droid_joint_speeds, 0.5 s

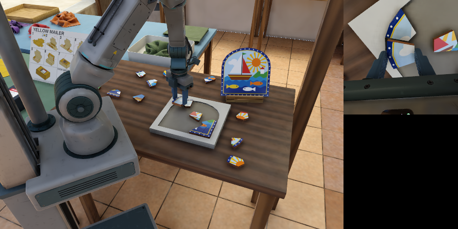R joints 2 38 31 123 -40 29 42, 442 168 64, 0 0 -100, 31 -95 0, 49. Torso joints 608. Base. Camera 65 -648 690, 30 73 -62, 91 -41 -3

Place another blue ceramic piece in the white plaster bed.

[-0.05, 0.02, -0.04, 0.01, -0.03, -0.03, 0.05, 0.65, 0.000, 0.000, 0.000, 0.000]
